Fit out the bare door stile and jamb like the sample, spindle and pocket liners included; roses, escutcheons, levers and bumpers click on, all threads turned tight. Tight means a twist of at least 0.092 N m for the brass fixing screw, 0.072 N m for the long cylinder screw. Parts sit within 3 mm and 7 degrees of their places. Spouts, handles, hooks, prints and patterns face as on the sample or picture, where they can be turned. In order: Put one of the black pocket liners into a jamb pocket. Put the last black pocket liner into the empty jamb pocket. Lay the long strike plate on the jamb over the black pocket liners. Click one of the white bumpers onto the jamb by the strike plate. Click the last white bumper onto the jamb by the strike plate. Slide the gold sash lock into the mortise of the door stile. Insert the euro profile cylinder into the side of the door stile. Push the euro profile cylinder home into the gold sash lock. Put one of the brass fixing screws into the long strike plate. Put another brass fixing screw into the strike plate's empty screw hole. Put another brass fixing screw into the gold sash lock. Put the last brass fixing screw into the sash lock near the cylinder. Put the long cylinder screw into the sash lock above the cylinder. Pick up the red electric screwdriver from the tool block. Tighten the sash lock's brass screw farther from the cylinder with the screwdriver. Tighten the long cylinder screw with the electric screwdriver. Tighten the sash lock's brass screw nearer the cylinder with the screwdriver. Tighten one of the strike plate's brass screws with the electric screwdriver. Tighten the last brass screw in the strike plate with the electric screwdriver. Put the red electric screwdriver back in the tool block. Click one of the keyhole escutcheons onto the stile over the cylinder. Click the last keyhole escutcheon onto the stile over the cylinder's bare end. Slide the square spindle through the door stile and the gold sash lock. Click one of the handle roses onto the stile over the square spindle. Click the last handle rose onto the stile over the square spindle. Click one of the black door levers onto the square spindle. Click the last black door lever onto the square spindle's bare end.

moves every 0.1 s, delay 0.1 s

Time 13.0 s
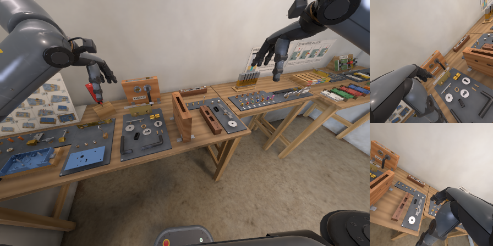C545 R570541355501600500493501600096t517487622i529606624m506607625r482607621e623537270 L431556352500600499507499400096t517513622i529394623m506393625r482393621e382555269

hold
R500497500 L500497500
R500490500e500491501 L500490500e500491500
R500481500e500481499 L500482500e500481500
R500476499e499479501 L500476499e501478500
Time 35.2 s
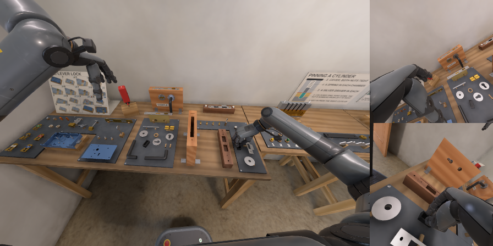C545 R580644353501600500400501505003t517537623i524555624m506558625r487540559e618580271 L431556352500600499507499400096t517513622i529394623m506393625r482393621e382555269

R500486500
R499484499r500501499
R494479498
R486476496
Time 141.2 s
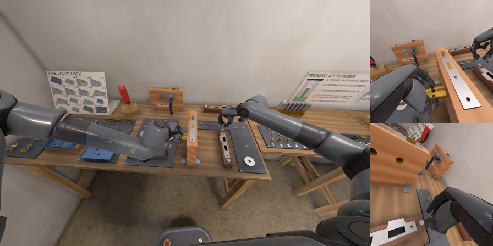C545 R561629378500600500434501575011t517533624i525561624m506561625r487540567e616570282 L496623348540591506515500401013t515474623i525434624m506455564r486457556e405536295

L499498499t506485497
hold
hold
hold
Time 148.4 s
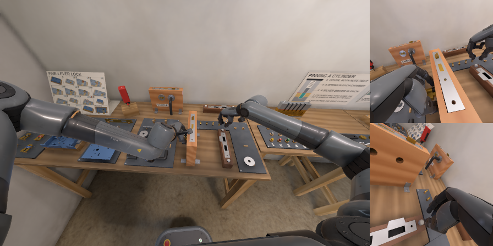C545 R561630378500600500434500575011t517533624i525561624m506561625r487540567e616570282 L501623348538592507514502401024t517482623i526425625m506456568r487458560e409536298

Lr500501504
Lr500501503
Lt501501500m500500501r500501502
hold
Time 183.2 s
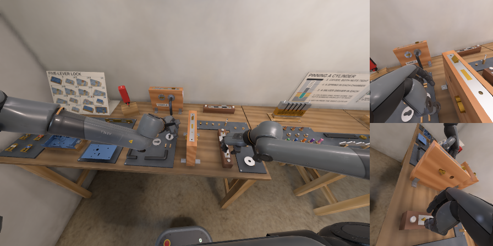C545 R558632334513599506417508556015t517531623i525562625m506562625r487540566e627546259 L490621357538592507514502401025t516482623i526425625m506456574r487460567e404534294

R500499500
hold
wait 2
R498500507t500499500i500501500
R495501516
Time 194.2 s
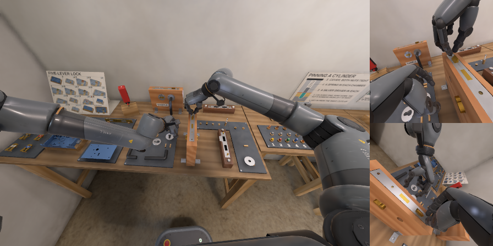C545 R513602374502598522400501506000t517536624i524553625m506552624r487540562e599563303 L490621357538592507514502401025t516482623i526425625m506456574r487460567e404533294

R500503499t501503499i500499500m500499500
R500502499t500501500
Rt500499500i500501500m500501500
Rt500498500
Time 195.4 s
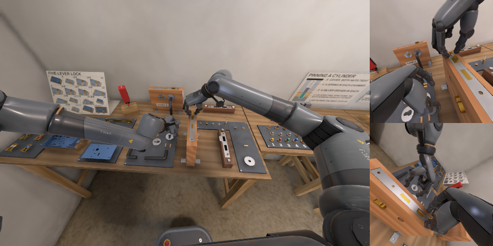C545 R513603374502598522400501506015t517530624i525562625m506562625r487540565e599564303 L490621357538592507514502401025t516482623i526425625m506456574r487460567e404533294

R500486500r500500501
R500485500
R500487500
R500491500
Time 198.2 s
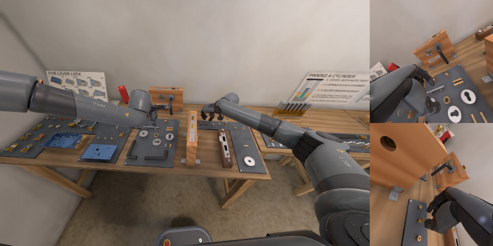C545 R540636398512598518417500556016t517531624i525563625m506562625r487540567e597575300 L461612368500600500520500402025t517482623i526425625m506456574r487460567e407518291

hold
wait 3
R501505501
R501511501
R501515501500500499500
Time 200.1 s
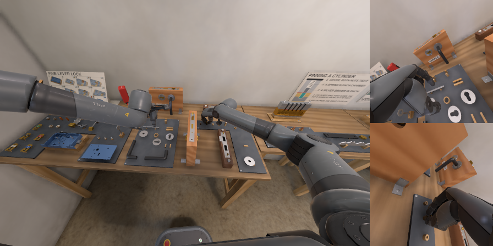C545 R541645398513597518417501556002t517538624i524556625m506556625r487540567e594579300 L461612368500600500520500402025t517482623i526425625m506456574r487460567e407518291

Rt501505498i500497499m500499499
Rr500500498
Rr500500497
Rm500498499
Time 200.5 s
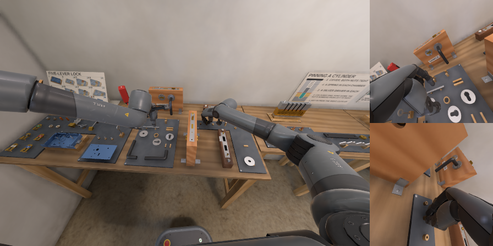C545 R541645398513597518417501556000t517538624i524555625m506556625r487540566e594579300 L461612368500600500520500402025t517482623i526425625m506456574r487460567e407518291

Ri500498499m500498499r500500498
hold
hold
hold
R499495500
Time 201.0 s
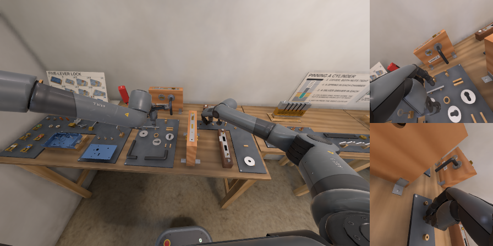C545 R541645398513597518417501556000t517539624i524555625m506556625r487540563e594579300 L461612368500600500520500402025t517482623i526425625m506456574r487460567e407518291

R499490500
R500487500
R501485499
R501479497
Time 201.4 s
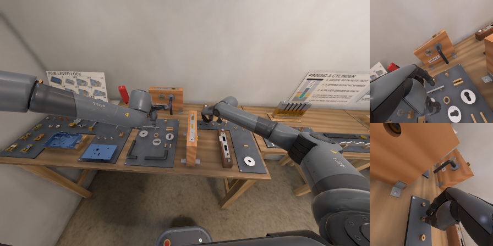C545 R541641398513597518417501556000t517539624i524555625m506556625r487540563e595578300 L461612368500600500520500402025t517482623i526425625m506456574r487460567e407518291

R500474492500498500500
R499470481500495500500
R498467470500493500500e526482485
R498466463499492500500e527479483
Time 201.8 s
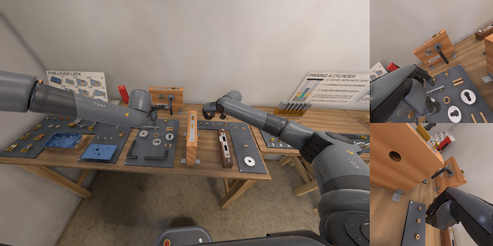C545 R540630393512597520415500552000t517539624i524555625m506556625r487540563e600573298 L461612368500600500520500402025t517482623i526425625m506456574r487460567e407518290

R498466460499492500500
R497466460499491501500
R495467460499491501500
R491469460499491500500
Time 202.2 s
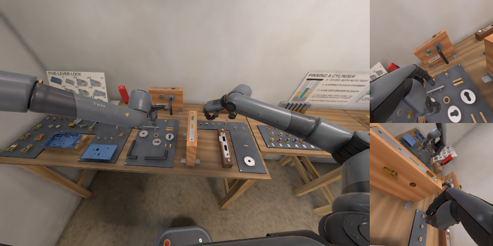C545 R539615376509597521409500541000t517539624i524555625m506556625r487540563e611565290 L461612368500600500520500402025t517482623i526425625m506456574r487460567e407518291

R486472459499490500500
R481474459499490500500
R477478460499490500500
R472482460499491500500
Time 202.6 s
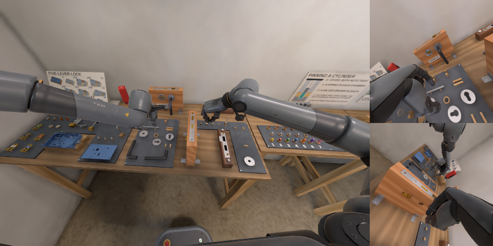C545 R532603359507597522404500528000t517539624i524555625m506556625r487540563e617558284 L461612368500600500520500402025t517482623i526425625m506456574r487460567e407518291

R469484461499491500500
R468485462499491500500e498493505
R469487463499491500500e495496508
R473494467500492500500
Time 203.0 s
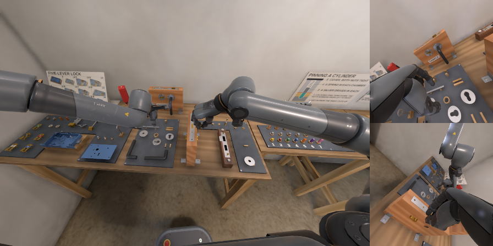C545 R519596343504597522401501515000t517539624i524555625m506556625r487540563e617554284 L461612368500600500520500402025t517482623i526425625m506456574r487460567e407518291

R478501474500494501500
R487507484499496501500
R495510494
R499509499
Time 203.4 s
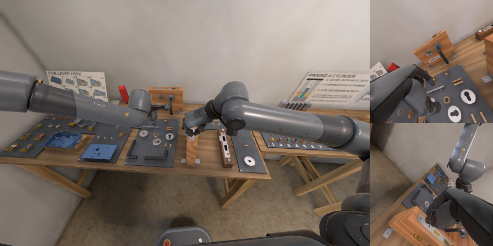C545 R512596334502597522400501507000t517539624i524555625m506556625r487540563e616556287 L461612368500600500520500402025t517482623i526425625m506456574r487460567e407518291

R500505500
hold
hold
R500500500
hold
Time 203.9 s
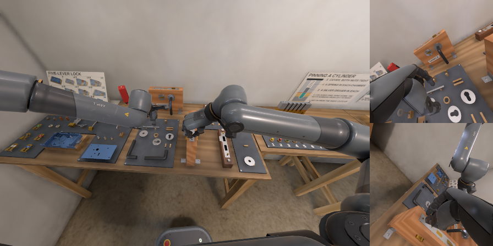C545 R511599333502598522400500507000t517539624i524555625m506556625r487540563e615557287 L461612368500600500520500402025t517482623i526425625m506456574r487460567e407518291

hold
R500500500499500501500t499503499r500501499
R500500500497500502500
R501500501495500503500
R501500502493500505500
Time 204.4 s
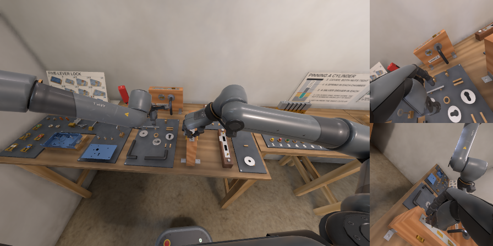C545 R511599333501598520400499507000t516539624i524555625m506556625r487541562e616558286 L461612368500600500520500402025t517482623i526425625m506456574r487460567e407518291

R501501502493500505500
R501501502493500505500
R501500501494500504500
R501500500496500503500
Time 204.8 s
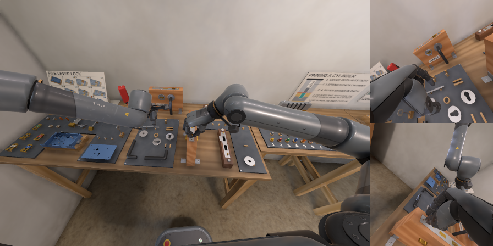C545 R512599334493599509401492508000t516539624i524555625m506556625r487541562e616558286 L461612368500600500520500402025t517482623i526425625m506456574r487460567e407518291

hold
hold
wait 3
R500503500
R500505500
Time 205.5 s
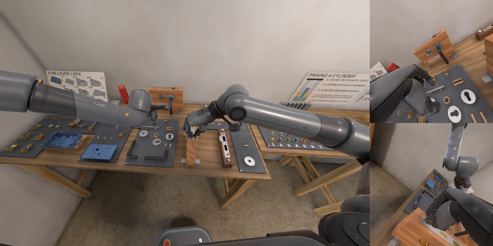C545 R512600334491599506401490508000t516539624i524555625m506556625r487541562e616559285 L461612368500600500520500402025t517482623i526425625m506456574r487460567e407518291

R500505500
R500503500t501504499
R500502499
hold
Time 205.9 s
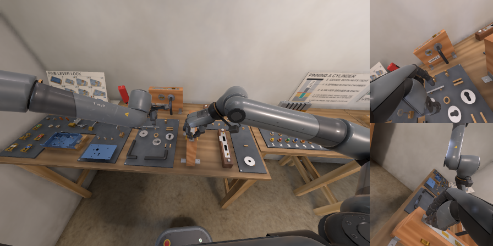C545 R512601334491599507401490508000t516539624i524555625m506556625r487541562e616559285 L461612368500600500520500402025t517482623i526425625m506456574r487460567e407518291

hold
hold
hold
R500499500
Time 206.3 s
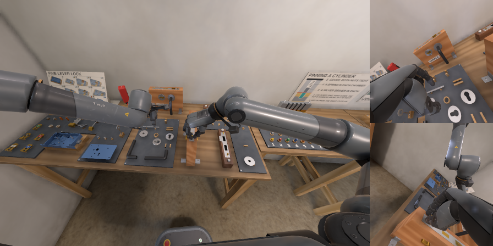C545 R512601334491599507401490508000t517539624i524555625m506556625r487541562e616560285 L461612368500600500520500402025t517482623i526425625m506456574r487460567e407518291

R500497500
R500496500
R500496500
R500497500
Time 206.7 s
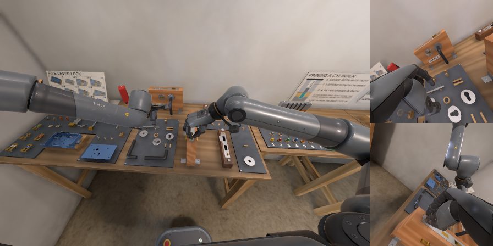C545 R512601333491599506401490508000t517539624i524555625m506556625r487541562e616559285 L461612368500600500520500402025t517482623i526425625m506456574r487460567e407518291

R500498500
hold
hold
hold
R500502500
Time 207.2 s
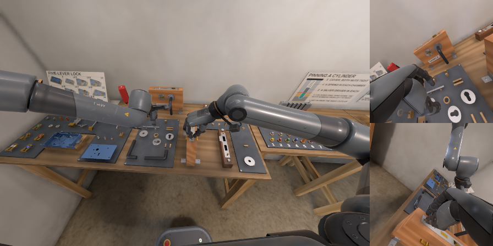C545 R512600333491599506401490508000t517539624i524555625m506556625r487541562e616559285 L461612368500600500520500402025t517482623i526425625m506456574r487460567e407518291

R500505500
R500505500
R500503500
hold
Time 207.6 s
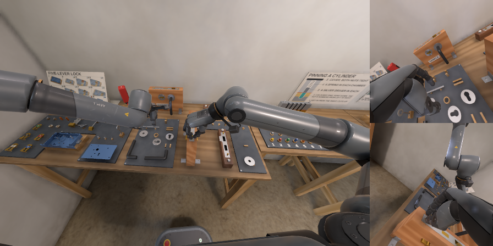C545 R512601334491599506401490508000t517539624i524555625m506556625r487541562e616559285 L461612368500600500520500402025t517482623i526425625m506456574r487460567e407518291

R500501499
hold
hold
R500500500
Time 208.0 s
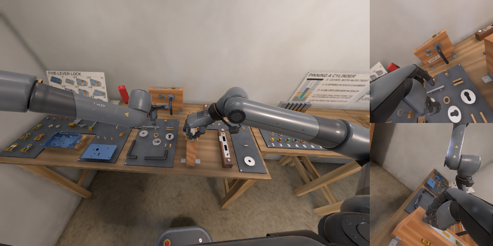C545 R512602333491599506401490508000t517539624i524555625m506556625r487541562e616560285 L461612368500600500520500402025t517482623i526425625m506456574r487460567e407518291

hold
hold
R500501500
R500502500
hold
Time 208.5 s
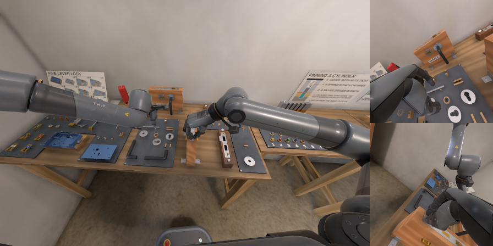C545 R512602334491599506401490508000t517539624i524555625m506556625r487541562e616560285 L461612368500600500520500402025t517482623i526425625m506456574r487460567e407518291

hold
hold
R500500500
R500499499
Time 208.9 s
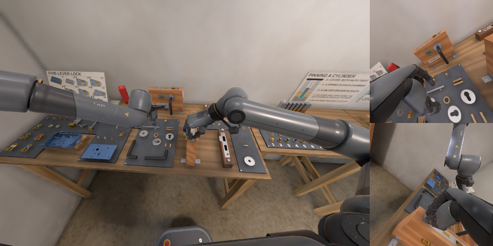C545 R512602334491599506401490508000t517539624i524555625m506556625r487541562e616560285 L461612368500600500520500402025t517482623i526425625m506456574r487460567e407518291

hold
hold
hold
R500501500
R500502500
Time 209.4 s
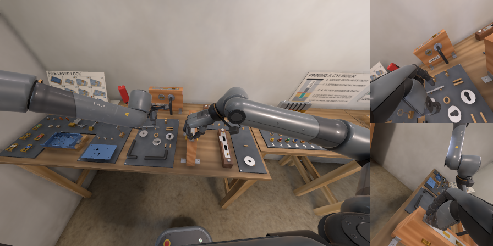C545 R512602333491599506401490508000t517539624i524555625m506556625r487541562e616560285 L461612368500600500520500402025t517482623i526425625m506456574r487460567e407518291

R500502500
R500502500499500500500
R500501500
hold
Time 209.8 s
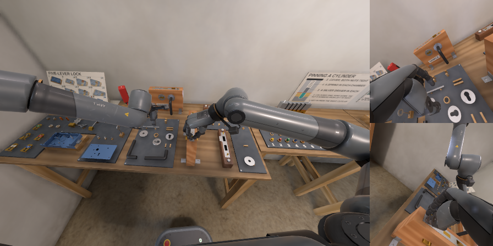C545 R512602333491599506401490508000t517539624i524555625m506556625r487541562e616560285 L461612368500600500520500402025t517482623i526425625m506456574r487460567e407518291

hold
R500499500
R500498500
hold
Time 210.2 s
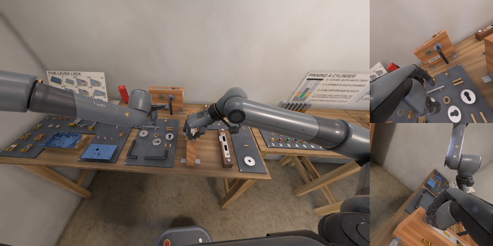C545 R512602333491599506401490508000t517539624i524555625m506556625r487541562e616560285 L461612368500600500520500402025t517482623i526425625m506456574r487460567e407518291

hold
R500500500
R500501499
R500502499
hold
